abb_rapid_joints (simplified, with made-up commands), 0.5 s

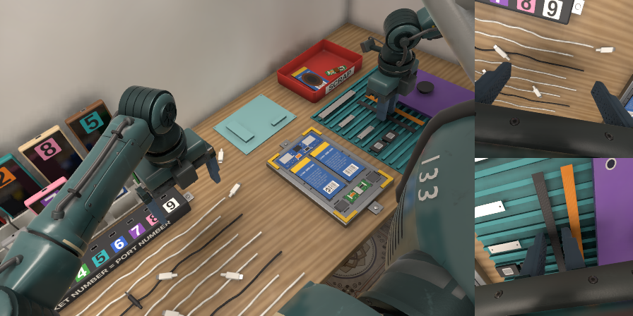R joints 75 71 -98 110 -103 71 -139, 390 -344 23, 0 0 -100, 0 -100 0, 22. L joints 80 37 -83 101 82 -93 63, 459 144 128, 0 0 -100, 0 -100 0, 110. Torso joints 397. Base. Camera 64 247 655, 57 -32 -76, -63 -76 -16
T_ROB_R: MoveAbsJ [74.9,71.0,-98.2,109.6,-102.6,70.6,-139.2], v10, fine, tool0;
T_ROB_R: g_MoveTo 22.0;
T_ROB_L: MoveAbsJ [79.8,37.4,-82.6,101.1,82.3,-92.7,63.0], v10, fine, tool0;
T_ROB_L: g_MoveTo 110.0;
Set_torso [396.9];
Set_base [0.0,0.0,0.0];

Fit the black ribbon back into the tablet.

T_ROB_R: MoveAbsJ [74.6,70.8,-98.3,109.4,-102.8,70.2,-139.1], v10, fine, tool0;
T_ROB_R: g_MoveTo 8.0;
Set_base [-0.1,-0.1,0.0];
